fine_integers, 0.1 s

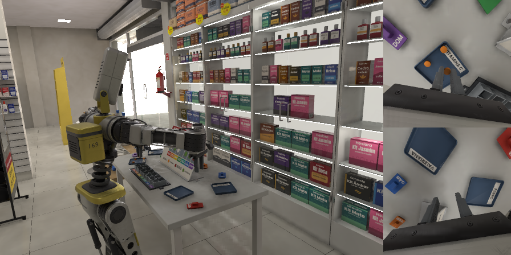R 379 -301 101, 0 0 -100, -97 -25 0, 40. L 404 300 48, 0 0 -100, 0 -100 0, 16. Base. Camera -534 -1210 589, 68 71 -20, 71 -70 -5
37881,-30132,10067,24874,-19179,-74,4000,40435,29959,4760,31399,-41,78,1585,0,0,0

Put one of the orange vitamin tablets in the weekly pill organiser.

37902,-30122,10061,24877,-19179,-73,4000,38573,25856,6850,31399,-1499,52,1324,5,-4,0
